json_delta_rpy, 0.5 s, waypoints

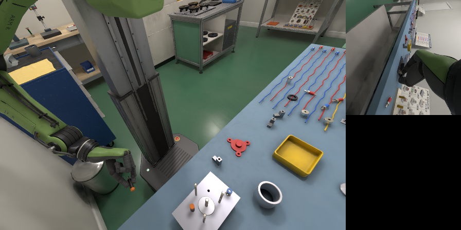R 252 -320 919, 76 -26 -59, 37 93 6, 1, tips 15 35 124, 16 56 126, 7 45 63, -10 44 56. Base. Camera 497 -315 1351, -53 46 -72, 75 65 -13

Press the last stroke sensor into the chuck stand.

{"arm": {"position": {"x": 20.0, "y": -3.7, "z": -2.6}, "rotation": {"roll": -1.6, "pitch": -0.9, "yaw": -2.5}, "grip": 0.00, "thumb": {"thumb_x": 0.7, "thumb_y": 12.1, "thumb_z": -3.9}, "index": {"index_x": 2.0, "index_y": -12.2, "index_z": -4.1}, "middle": {"middle_x": 0.0, "middle_y": 0.0, "middle_z": 0.3}, "ring": {"ring_x": 0.0, "ring_y": 0.1, "ring_z": 0.0}}}
